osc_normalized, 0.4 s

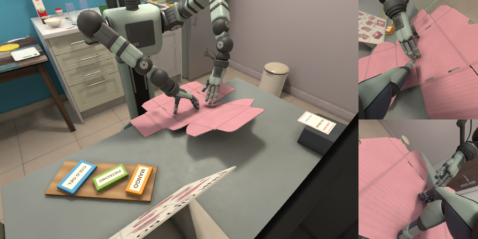R 533 22 833, 11 2 -99, 9 100 3, 81, tips 12 -9 104, 18 90 104, 3 89 106, -11 90 102. L 518 187 867, -18 25 -95, -56 77 30, 23, tips 47 -87 62, 22 -118 84, 4 -127 88, -15 -119 85. Base. Camera 1153 -326 1379, -68 35 -65, 47 88 -3

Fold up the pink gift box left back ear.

[0.000, 0.000, 0.000, 0.000, 0.000, 0.000, -0.75, 0.000, 0.000, 0.000, 0.000, 0.000, 0.000, 0.000, 0.006, -0.004, 0.000, 0.000, 0.000, -0.035, 0.199, 0.085, -0.079, -0.058, -0.123, 0.39, 0.000, 0.000, 0.000, 0.000, 0.000, 0.000, -0.003, -0.004, -0.014, 0.004, 0.000, 0.000, 0.000, 0.000, 0.000]
